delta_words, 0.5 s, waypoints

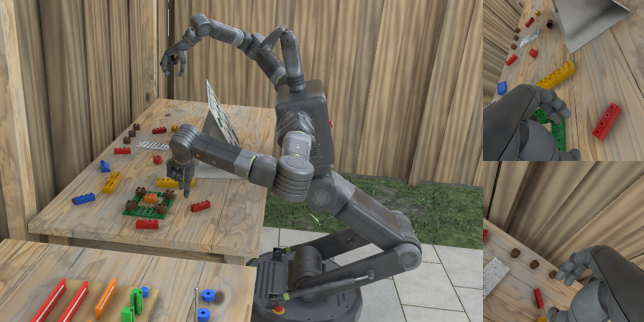R -249 435 1952, 0 100 0, -99 0 11, 38, tips 15 20 124, 24 73 125, 6 73 125, -10 40 66, -22 39 60. L -131 648 1319, 0 100 0, 22 0 -98, 44, tips 15 -17 124, 24 -76 125, 6 -76 125, -10 -40 65, -21 -39 59. Base. Camera 724, 2 38 92, 100 -6 0

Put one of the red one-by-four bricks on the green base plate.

R right 0 close 1t500500500i500500500m500500500r500500500l500500500 L right 45 down 11 away 18 ccw 25 close 1t500500500i500500500m500501500r500500500l500500499 B500500500
